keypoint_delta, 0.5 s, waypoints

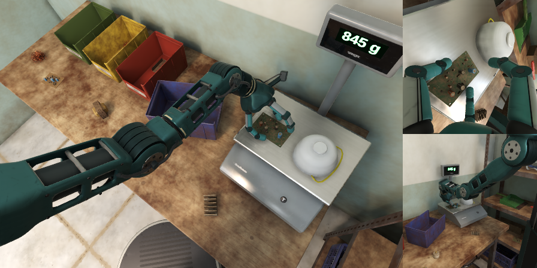R 135 665 349, 52 73 -45, -30 -34 -89, 80, tips 0 -48 152, 42 24 152, -42 24 152. Camera 801, -12 88 45, 99 13 0

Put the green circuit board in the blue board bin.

R499506499492493477508510523t500515500i487493500m509495500
